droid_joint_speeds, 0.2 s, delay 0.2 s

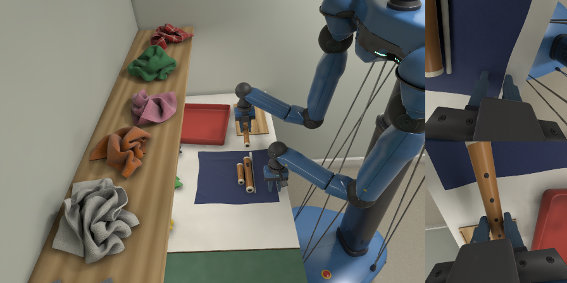R joints 30 -1 114 -1 -115 -111, 366 -382 856, -3 0 -100, 99 -16 -3, 28. L joints -48 0 99 0 -100 -51, 319 -53 785, 0 0 -100, -99 16 0, 28. Torso joints 689. Base. Camera 630 750 1855, -6 -73 -68, -98 16 -8

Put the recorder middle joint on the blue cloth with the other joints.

[-0.61, -0.04, -0.02, 0.01, 0.05, 0.61, 0.76, 0.00, 0.00, 0.00, 0.00, 0.00, 0.00, 0.71, 0.000, 0.000, 0.000, 0.00]
